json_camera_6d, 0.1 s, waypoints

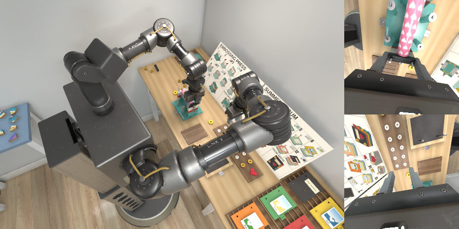R 315 29 940, 3 54 84, -90 38 -21, 40. L 128 -64 1107, 4 54 84, 90 -39 21, 69. Base. Camera 1027, -4 -54 -84
{"right": {"position": [0.315, 0.029, 0.940], "rotation": [0.434, 0.748, -0.503, -0.900, 0.381, -0.210], "gripper": 0.040}, "left": {"position": [0.128, -0.064, 1.107], "rotation": [-0.439, -0.745, 0.503, 0.898, -0.385, 0.213], "gripper": 0.069}, "base": [0.000, 0.000, 0.000]}

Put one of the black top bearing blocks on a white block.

{"right": {"position": [0.316, 0.028, 0.940], "rotation": [0.432, 0.749, -0.503, -0.901, 0.379, -0.211], "gripper": 0.040}, "left": {"position": [0.129, -0.063, 1.109], "rotation": [-0.439, -0.746, 0.502, 0.898, -0.386, 0.211], "gripper": 0.080}, "base": [0.000, 0.000, 0.001]}
